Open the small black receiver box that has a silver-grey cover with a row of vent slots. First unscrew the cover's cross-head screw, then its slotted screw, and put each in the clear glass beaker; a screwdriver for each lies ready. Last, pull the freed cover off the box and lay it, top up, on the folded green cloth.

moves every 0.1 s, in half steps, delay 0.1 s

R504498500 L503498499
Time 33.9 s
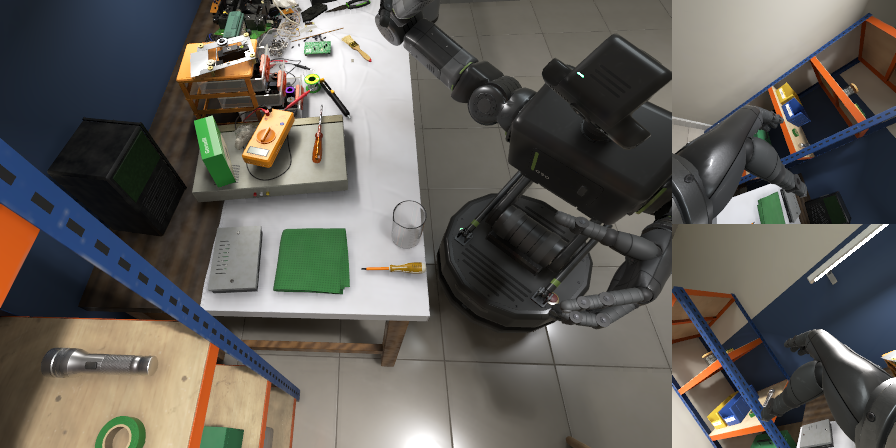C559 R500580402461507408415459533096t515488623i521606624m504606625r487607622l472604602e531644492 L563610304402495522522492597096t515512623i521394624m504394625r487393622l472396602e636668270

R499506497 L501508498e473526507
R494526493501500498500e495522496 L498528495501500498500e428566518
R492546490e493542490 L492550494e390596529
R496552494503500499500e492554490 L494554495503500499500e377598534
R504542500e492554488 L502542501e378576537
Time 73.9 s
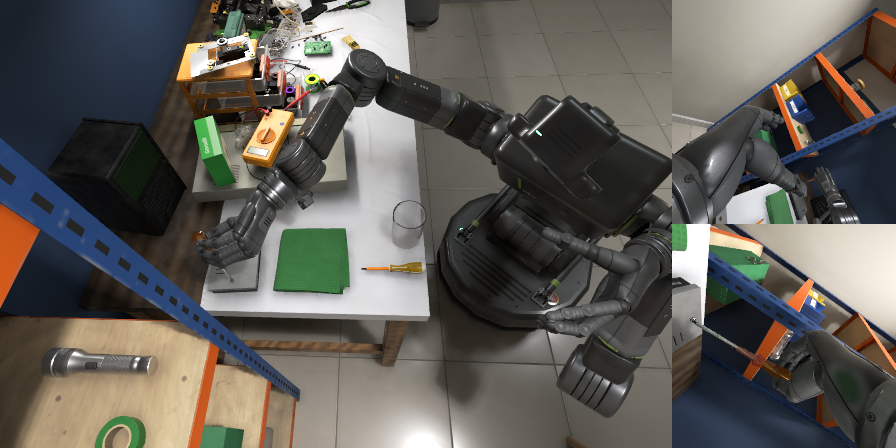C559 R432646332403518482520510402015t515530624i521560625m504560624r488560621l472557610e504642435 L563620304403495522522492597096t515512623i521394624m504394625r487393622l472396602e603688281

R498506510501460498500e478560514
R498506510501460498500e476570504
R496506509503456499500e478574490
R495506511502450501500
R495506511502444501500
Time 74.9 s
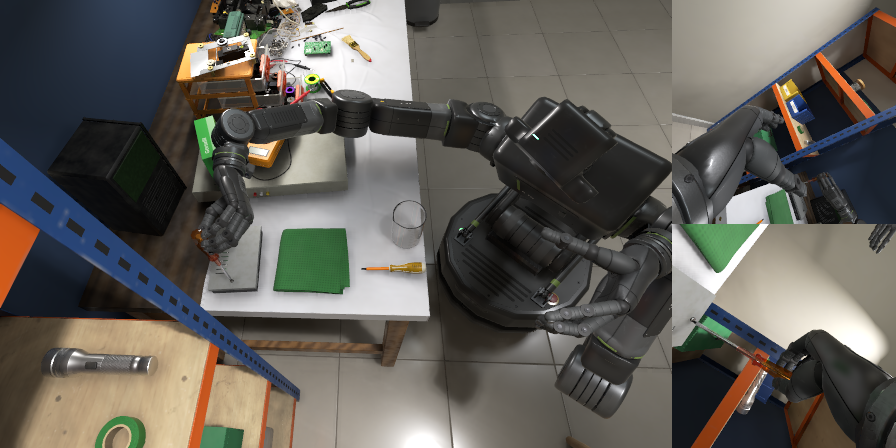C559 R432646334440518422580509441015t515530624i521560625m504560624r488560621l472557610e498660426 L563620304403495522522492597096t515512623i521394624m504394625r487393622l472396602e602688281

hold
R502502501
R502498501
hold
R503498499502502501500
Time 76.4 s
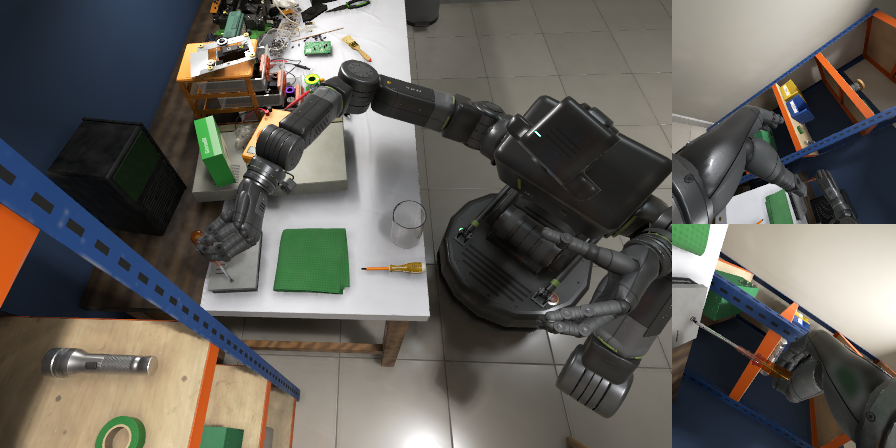C559 R432646333408519465537510408015t515530624i521559625m504560624r488559621l472557610e501651438 L563620304403495522522492597096t515512623i521394624m504394625r487393622l472396602e603688281

R505498494500542500500e504478462
R501498492500544500500
R501498492500544500500
R501498492500544500500
R501496492500544500500
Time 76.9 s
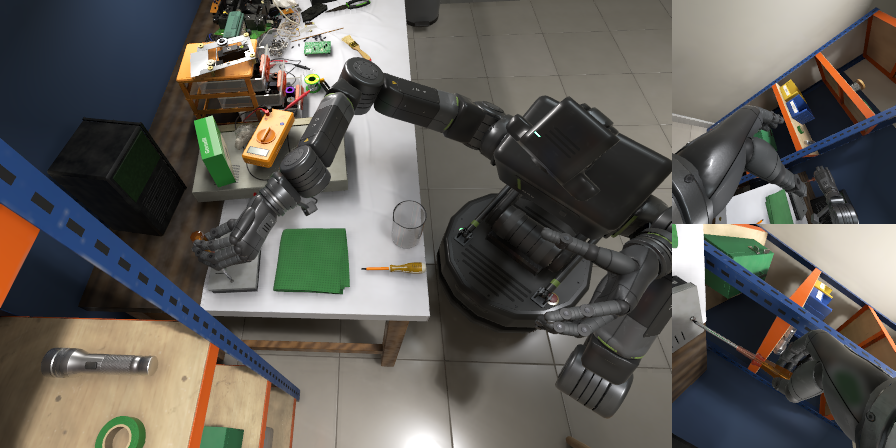C559 R432646332402519499503510401015t515530624i521559625m504560624r488559621l472557610e503644430 L563620304403495522522492597096t515512623i521394624m504394625r487393622l472396602e603688281

R501496494500542500500
R502496495500528500500
hold
hold
hold
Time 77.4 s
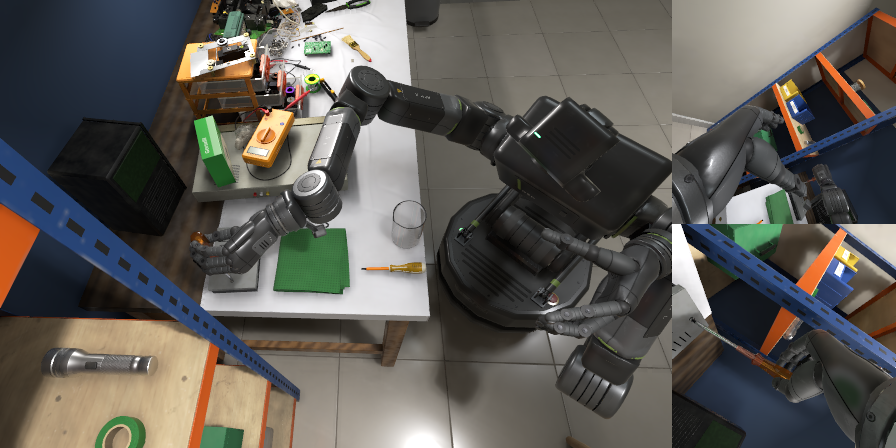C559 R432646331404519522480509403015t516530624i521560625m504560624r488560621l472557610e505640419 L563620304403495522522492597096t515512623i521394624m504394625r487393622l472396602e603688281

hold
Rt504543478m500492497r501495498
R502498501
R502502501
R504506502500496500500
R504506506500478500500
R502506510501460498500
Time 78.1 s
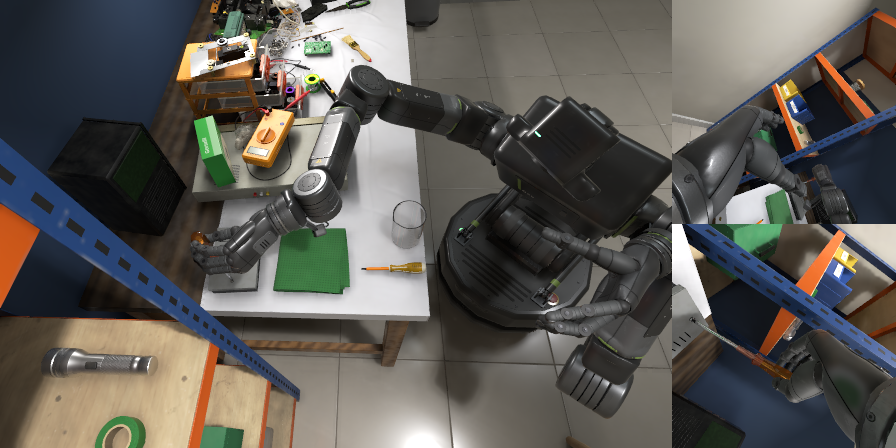C559 R432646331404518519482509402015t516530624i521559625m504560624r488559621l472557610e505640419 L563620304403495522522492597096t515512623i521394624m504394625r487393622l472396602e603688281

R500506513501448498500
R501506512501444498500e491528568
R501506512501446498500e492528556
R499506511501452498500
R498506510501456498500
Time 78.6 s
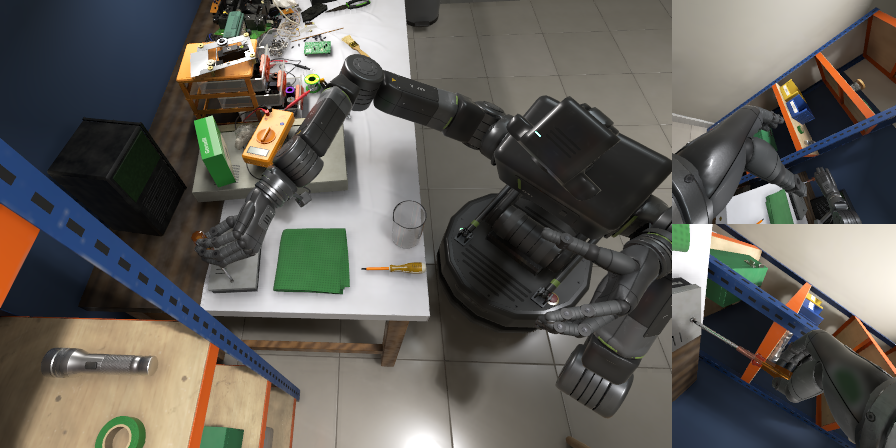C559 R432646332404519479523509403015t515530624i521560625m504560625r488559621l472557610e503645435 L563620304403495522522492597096t515512623i521394624m504394625r487393622l472396602e603688281

R498506510500458500500e484550515
R498506510500458500500e477568503
R497506512503454499500e478572486
R495506511503448499500e479562464
R495506511503444499500e486544448
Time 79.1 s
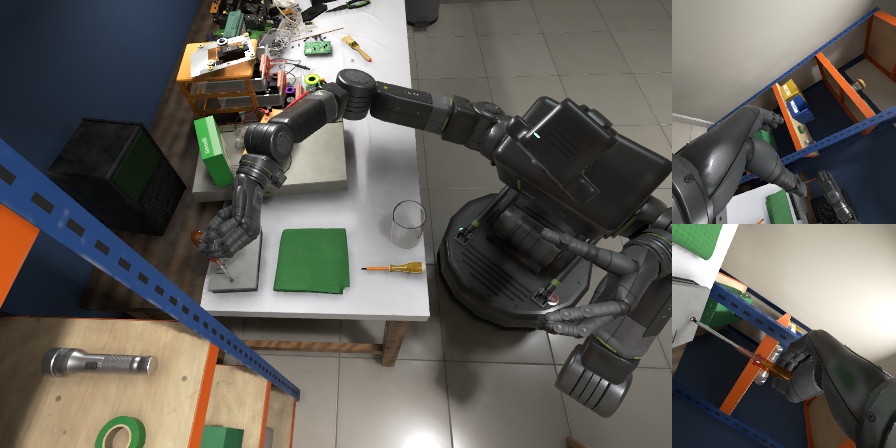C559 R432646333418519446556510418015t516530624i521560625m504560625r488559621l472557610e500656438 L563620304403495522522492597096t515512623i521394624m504394625r487393622l472396602e602688281

R496504509500442500500
R498506505500454500500
R501506503500474500500
hold
hold
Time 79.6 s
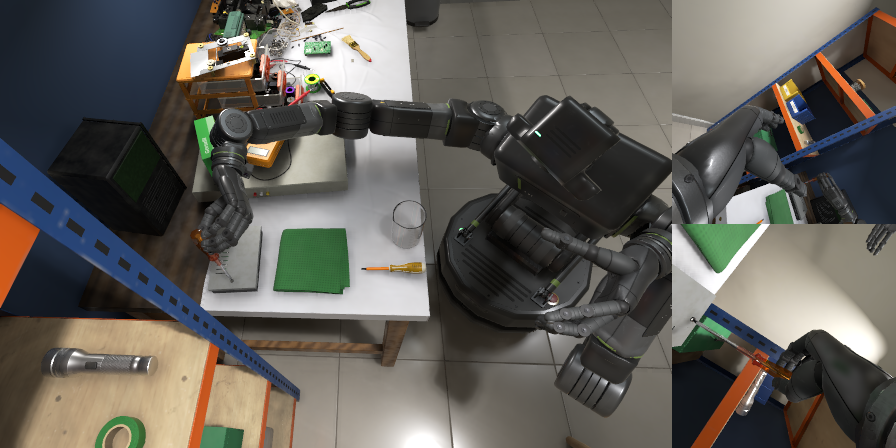C559 R432646334441518421581509441015t515530624i521560625m504560625r488559621l472557610e498661426 L563620304403495522522492597096t515512623i521394624m504394625r487393622l472396602e602688281

hold
R503502499
R503498499502502501500
R503496497502516501500
R506498496502530501500
R509498495500538500500
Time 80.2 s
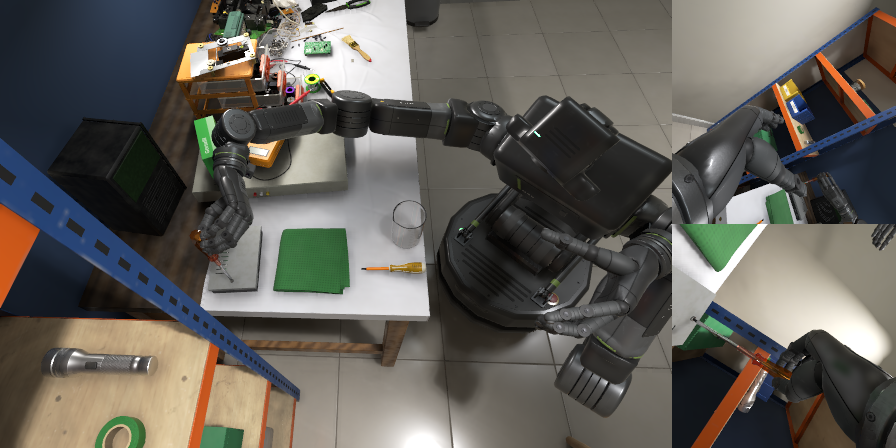C559 R431646334436519426576509436015t516530624i521560625m504560625r488559621l472557610e498660427 L563621304403495522522492597096t515512623i521394624m504394625r487393622l472396602e602688281

R510498493500542500500
R510498493500542500500
R510498493502542501500
R508498493500542500500e512458508
R506498492500542500500e514454498
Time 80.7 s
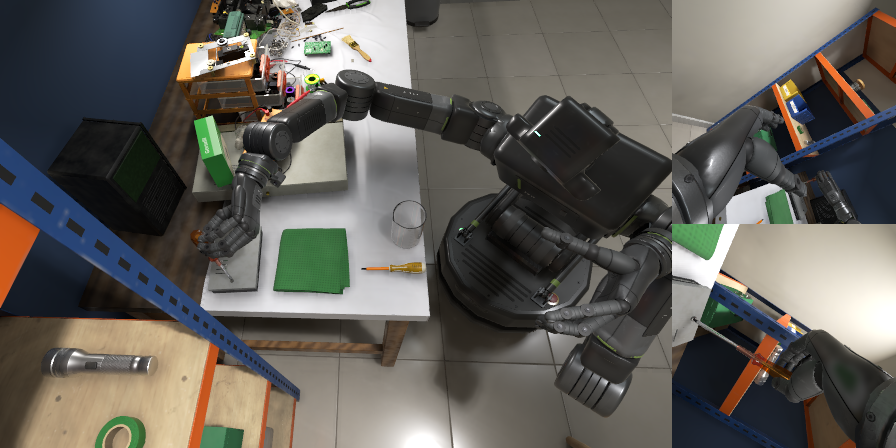C559 R432646333414519453550510414015t516530624i521560625m504560624r488559621l472557610e500656438 L563620304403495522522492597096t515512623i521394624m504394625r487393622l472396602e602688281

R507498490500542500500e512458483
R506498492500542500500
R504498491500542500500
R501498492500544500500
R501498492500544500500
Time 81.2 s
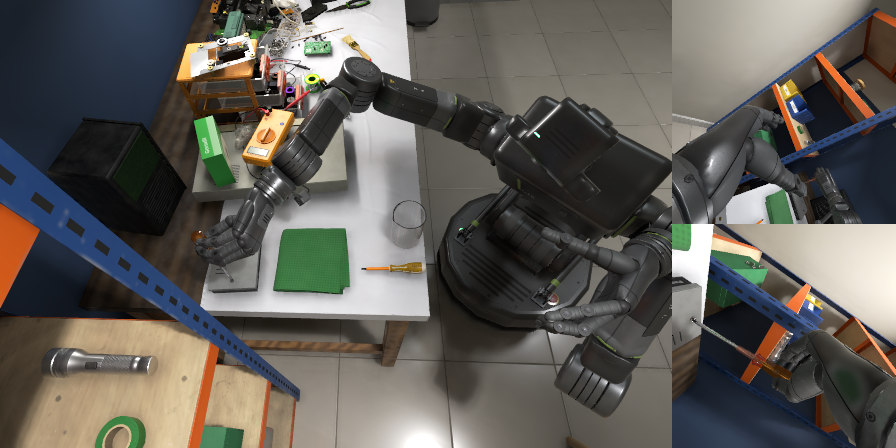C559 R432646332403519485517510402015t516530624i521559625m504560624r488559621l472557610e503646435 L563620304403495522522492597096t515512623i521394624m504394625r487393622l472396602e602688281

R501496492500544500500
R501496492500544500500
R501496492500540500500
R504496495499526502500
R503496499499512502500
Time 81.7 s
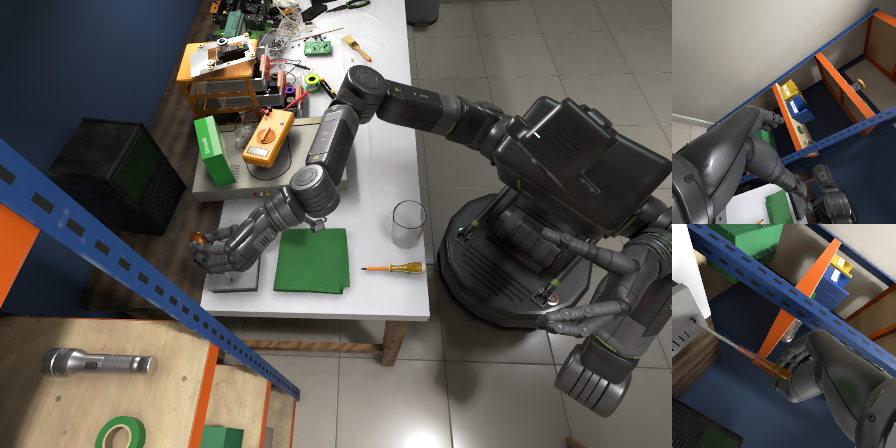C559 R432646331404519519482510402015t516530624i521559625m504560625r488559621l472557610e504642421 L563620304403495522522492597096t515512623i521394624m504394625r487393622l472396602e602688281

hold
Rr500496499
hold
R504500502
R502504501
R503506503501488498500e491518516
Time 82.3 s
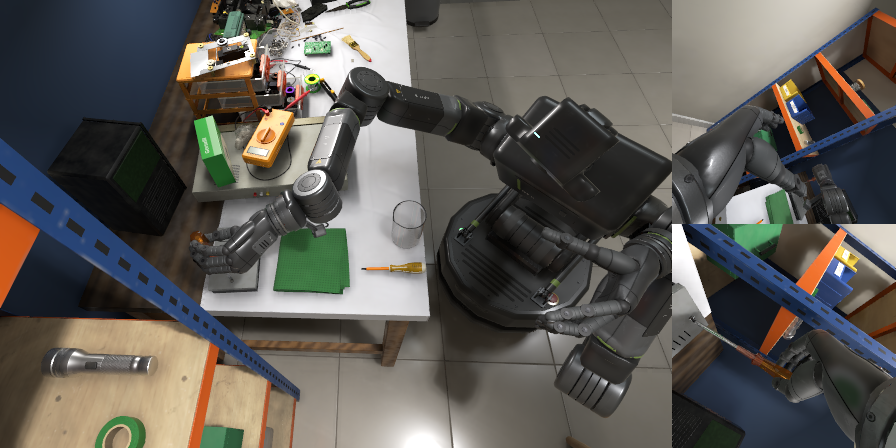C559 R432646331404518522480509403015t516530624i521560625m504560625r488560621l472557610e505641419 L563620304403495522522492597096t515512623i521394624m504394625r487393622l472396602e602688281

R504506506501468498500
R503506512501452498500
R500506513501444498500
R500506513501444498500
R499506511501448498500
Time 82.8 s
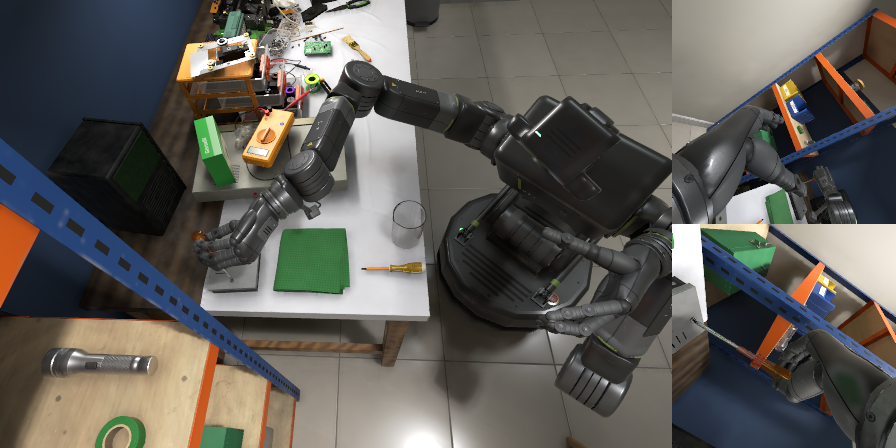C559 R432646332402518496506510401015t515530624i521560625m504560625r488560621l472557610e503645430 L563620304403495522522492597096t515512623i521394624m504394625r487393622l472396602e602688281

R499506511501454498500
R498506510501456498500
R498506510500458500500e481558509
R496506509500456500500e477576492
R495506511503450499500
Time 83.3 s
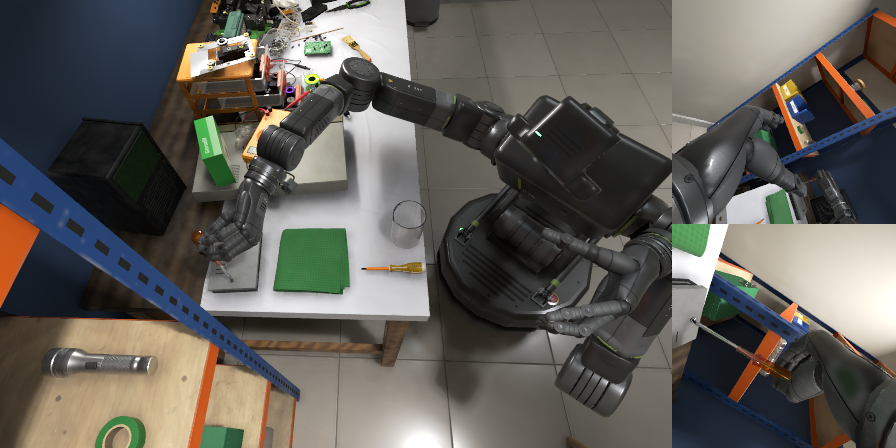C559 R432646333411518459543509410015t515530624i521560625m504560625r488560621l472557610e501651439 L563620304403495522522492597096t515512623i521394624m504394625r487393622l472396602e602688281

R495506511503444499500
R495504511500442500500
R497504507500448500500
R500504504500466500500
hold
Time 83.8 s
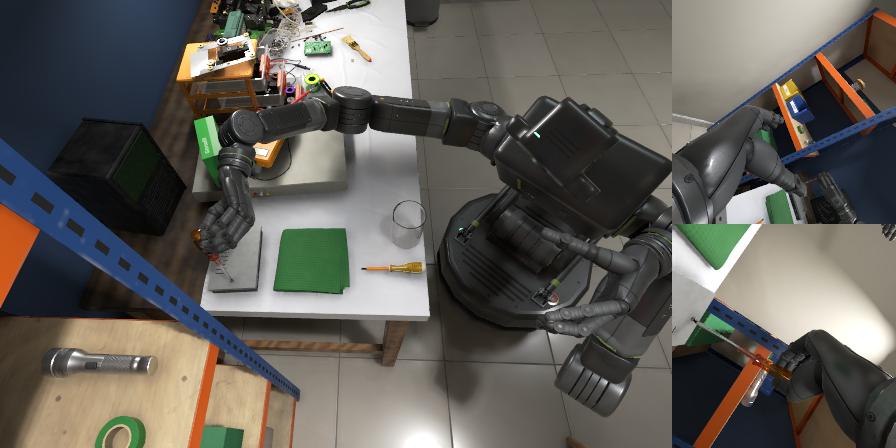C559 R431646334436518425577509437015t515530624i521560625m504560625r488559621l472557610e498661429 L563620304403495522522492597096t515512623i521394624m504394625r487393622l472396602e602688281

hold
R502504501
hold
R503502499
R503498499
R503496499502510501500
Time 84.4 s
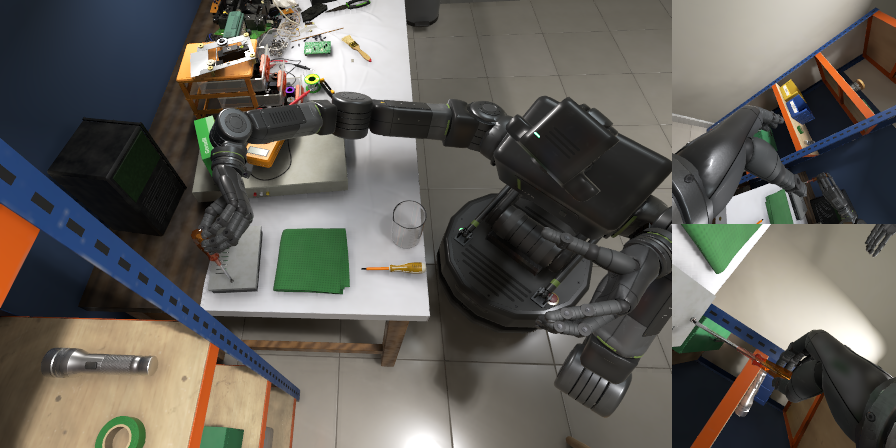C559 R432646334441518421581509442015t515530624i521560625m504560625r488560621l472557610e498660426 L563620304403495522522492597096t515512623i521394624m504394625r487393622l472396602e602688281

R503496497502526501500
R509498495502538501500
R511498494500542500500
R510498493500542500500
R508498493500540500500
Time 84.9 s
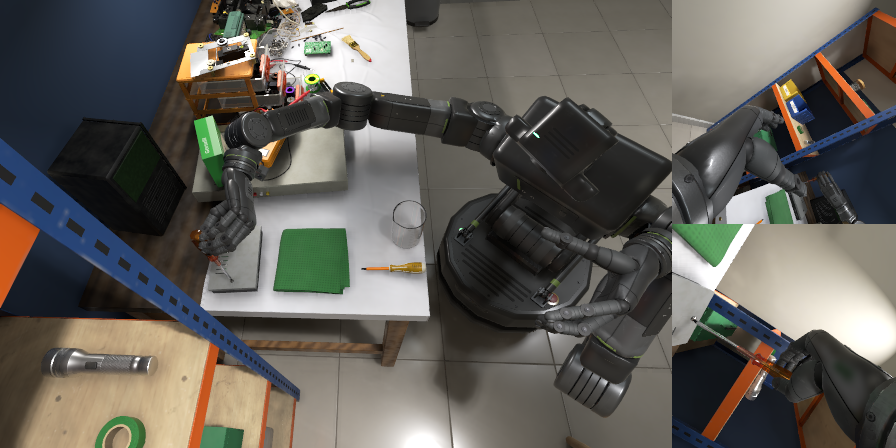C559 R432646333425519436566509425015t516530624i521560625m504560625r488559621l472557610e499660435 L563620304403495522522492597096t515512623i521394624m504394625r487393622l472396602e602688281

R508498493500542500500
R508498493500542500500
R508498493500542500500e516448490
R506498492500540500500
R504498491500542500500
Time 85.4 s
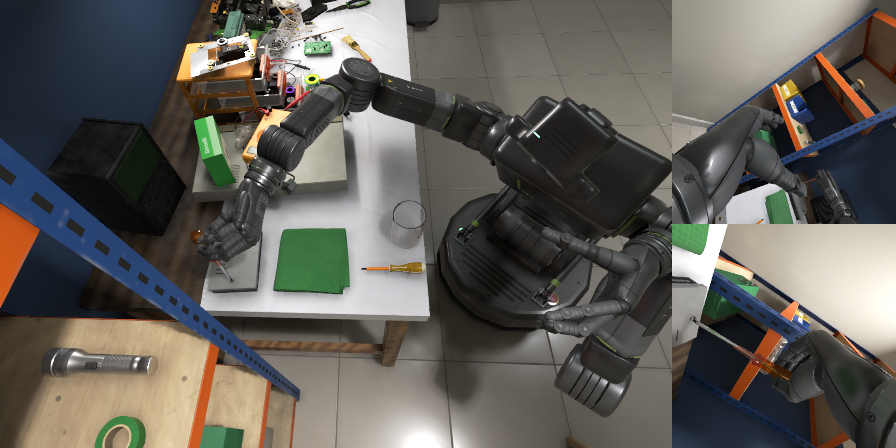C559 R432646333408518466536510407015t516530624i521560625m504560625r488559621l472557610e502648438 L563620304403495522522492597096t515512623i521394624m504394625r487393622l472396602e602688281

R504498491501544498500
R501498492500544500500
R501496492500542500500
R501496492500542500500t503543478m501491496r500495498
R501496492500542500500
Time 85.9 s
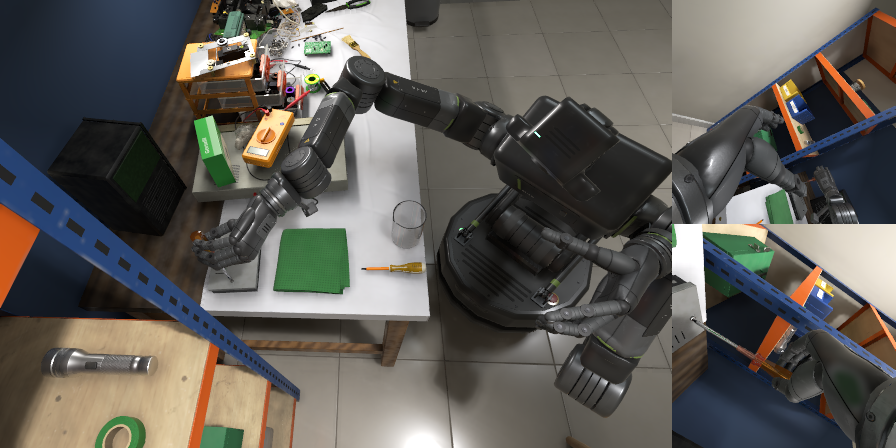C559 R432646332402518500502510400015t516530624i521560625m504560625r488559621l472557610e504642429 L563620304403495522522492597096t515512623i521394624m504394625r487393622l472396602e602688281

R502496495500534500500
hold
hold
hold
hold
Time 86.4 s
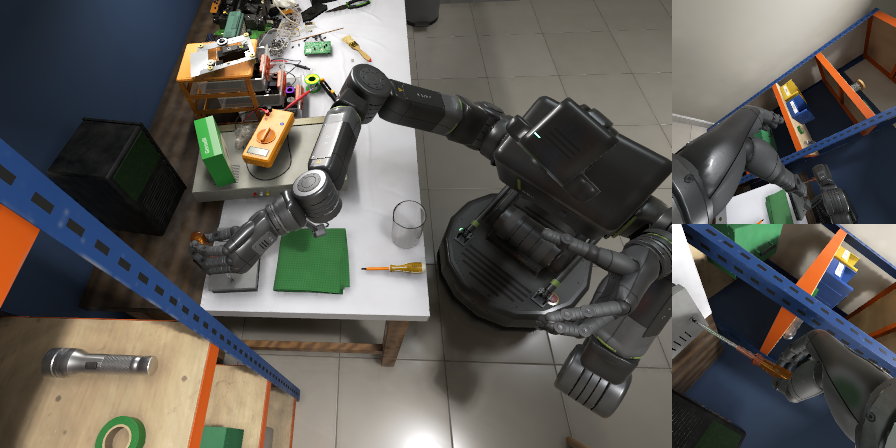C559 R432646331404519522480510403015t516530624i521560625m505560625r487559621l472557610e506639419 L563620304403495522522492597096t515512623i521394624m504394625r487393622l472396602e602688281

hold
hold
R502502501
R502506501500496500500
R502506505500480500500
R504506511501460498500e484526559
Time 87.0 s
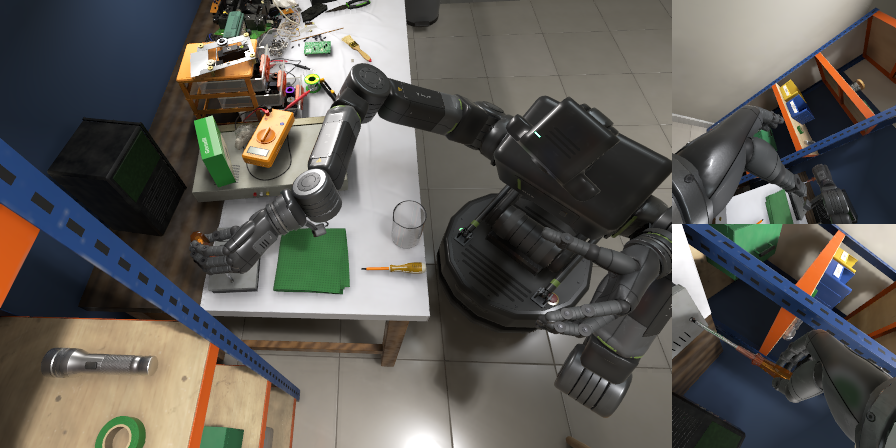C559 R432646331404518519482509402015t515530624i521559625m505560625r487559621l472557610e506639419 L563620304403495522522492597096t515512623i521394624m504394625r487393622l472396602e602688281

R502506514501446498500
R500506513501442498500
R501506512501448498500
R499506511501454498500
R498506510500458500500
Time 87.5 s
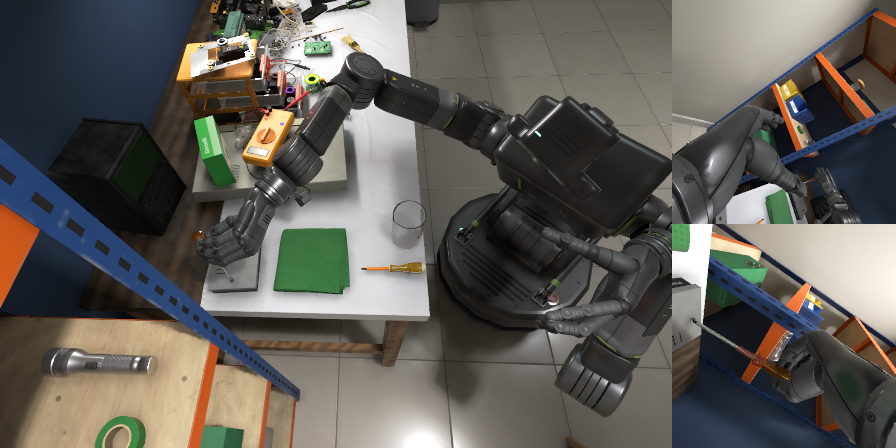C559 R432646332404519478524509403015t515530624i521560625m505560625r487559621l472557610e504644435 L563620304403495522522492597096t515512623i521394624m504394625r487393622l472396602e602688281

R498506510500460500500e481554513
R498506510502460501500e474572504
R498506510503456499500e477574487
R495506511503450499500
R495506511501444498500
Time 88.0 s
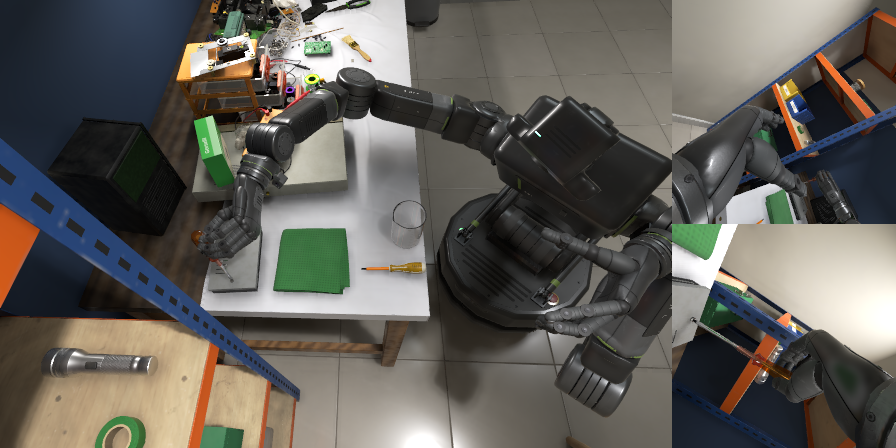C559 R432646333417519447555509417015t515530624i521560625m505560625r487559621l472557610e500655438 L563620304403495522522492597096t515512623i521394624m504394625r487393622l472396602e602688281

R495504511500442500500
R497504507500450500500
R501506503502470501500
hold
R504504502502498501500
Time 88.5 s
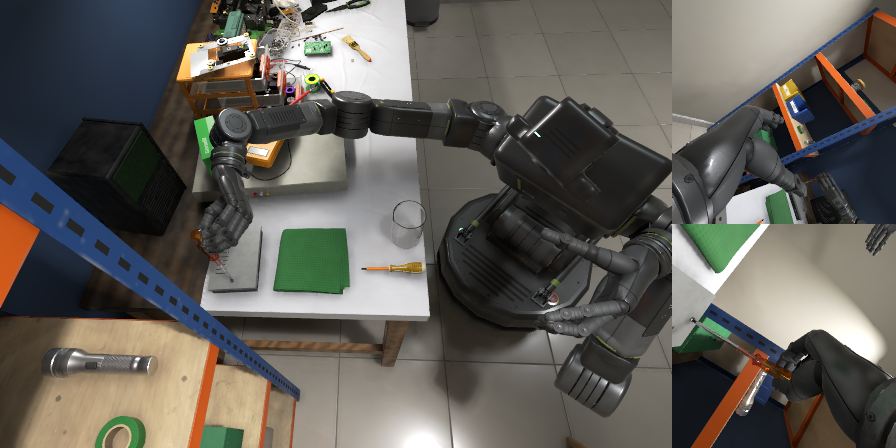C559 R432646334441518421581509442015t515530624i521560625m505560625r487559621l472557610e498660426 L563620304403495522522492597096t515512623i521394624m504394625r487393622l472396602e602688281

hold
hold
R503502499
R503498499
R503496497502512501500
R506496496502528501500
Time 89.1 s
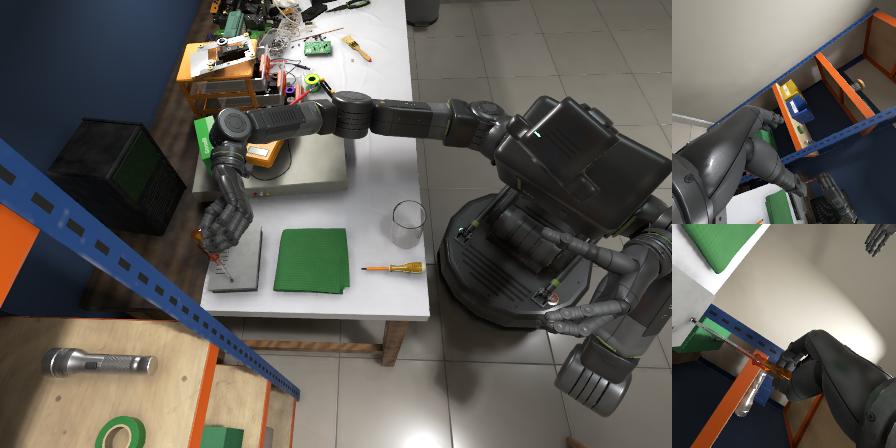C559 R432646334441518421581509442015t515530624i521560625m505560625r487559621l472557610e498660426 L563620304403495522522492597096t515512623i521394624m504394625r487393622l472396602e602688281

R509498495502540501500e502508554
R509498495500542500500
R510498493500542500500
R508498493502542501500
R508498493502542501500
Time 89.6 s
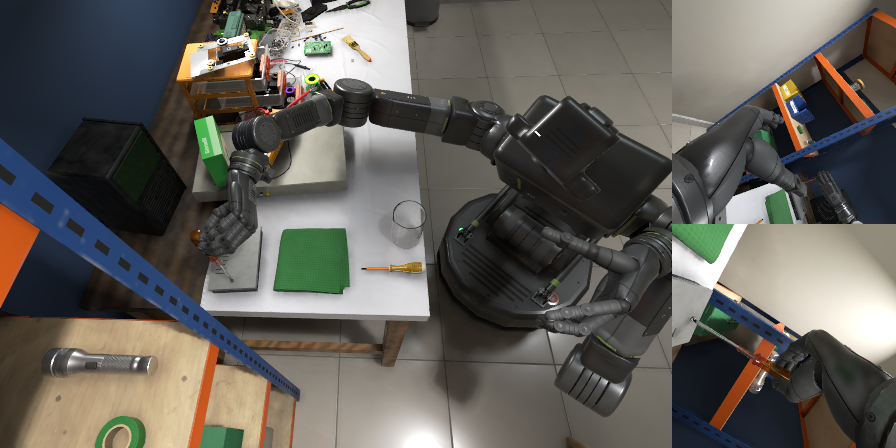C559 R432646333420519443560509420015t516530624i521560625m505560624r487559621l472557610e499659437 L563620304403495522522492597096t515512623i521394624m504394625r487393622l472396602e602688281

R508498493500542500500
R508498493500542500500
R506498492500542500500e512458475
R503498493500542500500e504478462
R502498490500542500500
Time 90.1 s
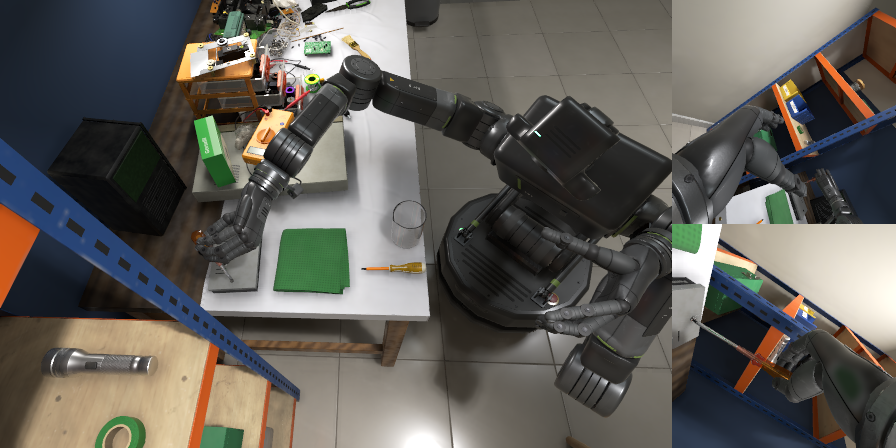C559 R432646333405519474528510405015t516530624i521560625m505560624r487559621l472557610e503646437 L563620304403495522522492597096t515512623i521394624m504394625r487393622l472396602e602688281

R501498492500544500500
R501496492500544500500
R501496492500544500500
R501496492500542500500
R502496495499530502500
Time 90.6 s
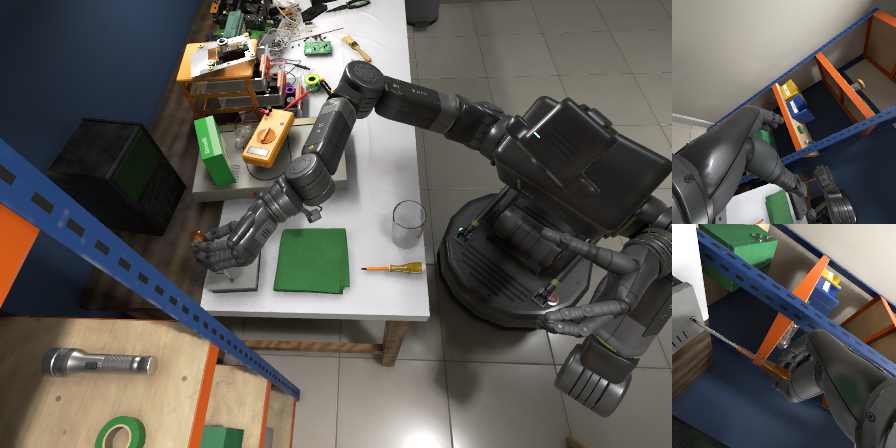C559 R432646332402519509493510401015t516530624i521559625m505560624r487559621l472557610e504642425 L563620304403495522522492597096t515512623i521394624m504394625r487393622l472396602e602688281

hold
hold
hold
hold
R504502502
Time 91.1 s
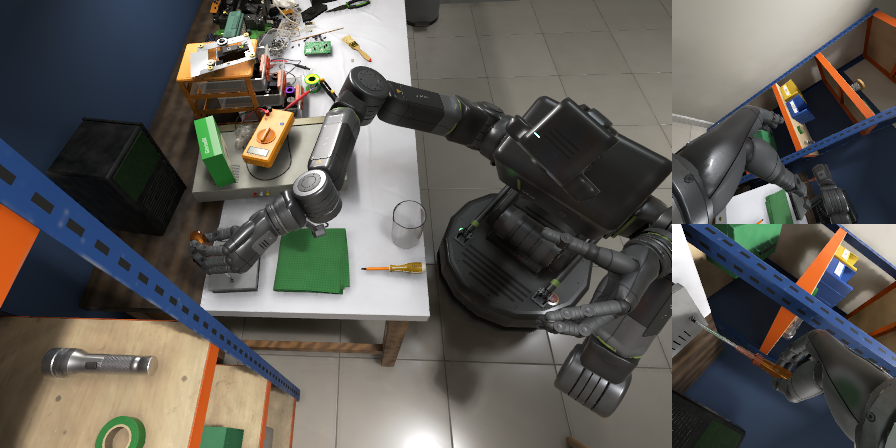C559 R432646332404518522480509403015t516530624i521559625m505560624r487559621l472557610e505641419 L563620304403495522522492597096t515512623i521394624m504394625r487393622l472396602e602688281

R504506502501496498500
R502506505501478498500
R503506508501458498500
R500506513501446498500e486530575
R502506514501444498500
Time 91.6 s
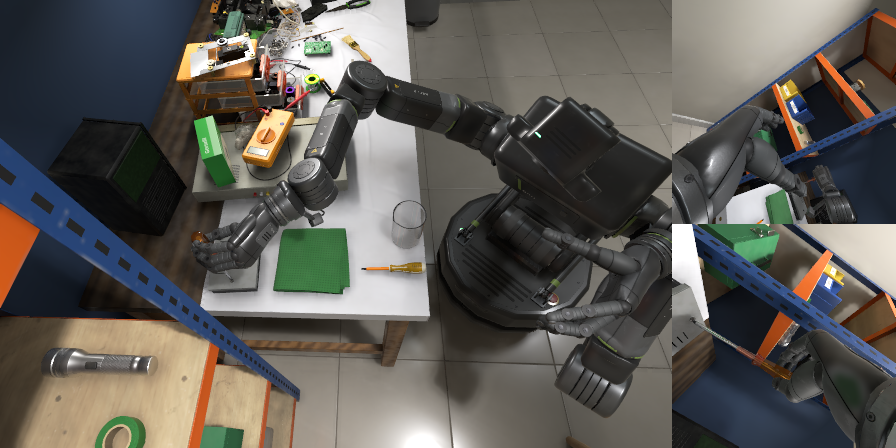C559 R432646332402518504497510400015t515530624i521559625m505560624r487559621l472557610e504642425 L563620304403495522522492597096t515512623i521394624m504394625r487393622l472396602e602688281

R501506512501448498500
R500506509501452498500
R498506510501456498500
R498506510500460500500
R498506510500460500500e477566503
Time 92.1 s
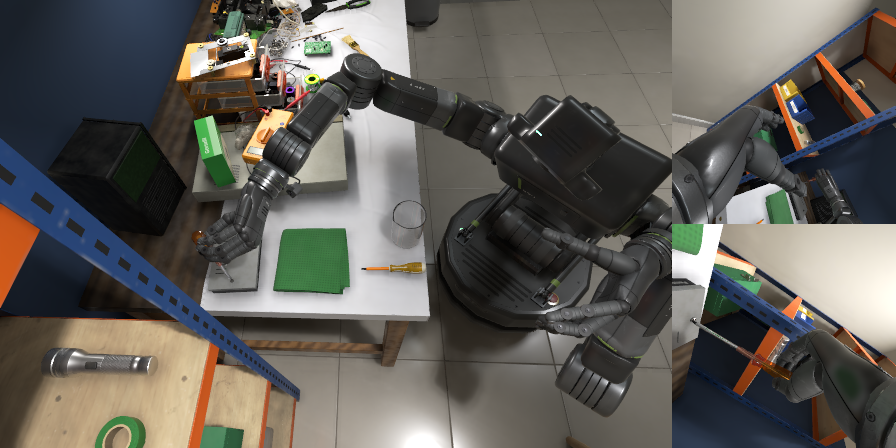C559 R432646333408519465537509408015t515530624i521560625m505560624r487559621l472557610e503647438 L563620304403495522522492597096t515512623i521394624m504394625r487393622l472396602e602688281

R496506509503456499500e478574486
R495506511503448499500
R495504511501444498500
R495506511500442500500
R497506507500452500500
